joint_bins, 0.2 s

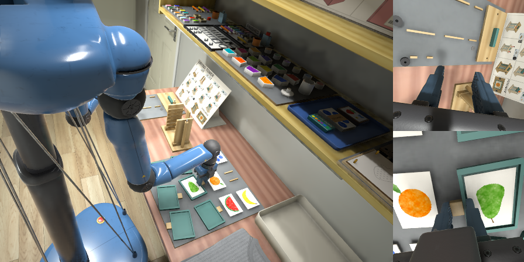R joints 4 4 95 0 -98 92, 459 -240 31, 0 0 -100, -100 9 0, 25. L joints 36 -6 132 19 -99 -132, 421 379 209, 53 0 -85, 82 -23 51, 46. Torso joints 741. Base. Camera -145 -694 954, 56 52 -64, 77 -62 17

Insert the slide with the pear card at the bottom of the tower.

115 125 142 128 117 126 52 129 128 128 128 128 128 124 128 128 128 128
